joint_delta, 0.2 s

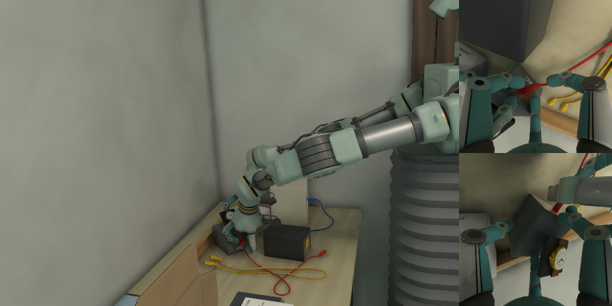R joints 62 7 -65 50 79 -73 11, 679 -16 74, 31 29 -90, 63 65 43, 82, tips 0 -49 147, 50 18 146, -41 22 146. L joints 78 14 -112 56 113 -48 -4, 642 61 43, 21 -31 -93, -52 77 -37, 37, tips 0 28 134, 22 -14 133, -22 -13 133. Torso joints 432. Base. Camera 338 1173 625, 28 -93 -24, -96 -26 -8

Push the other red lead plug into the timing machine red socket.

R503483505448512506474485t500501500i478510499m496499502 L535528501548506478525493t500495499i497503499m502500500 B500500500
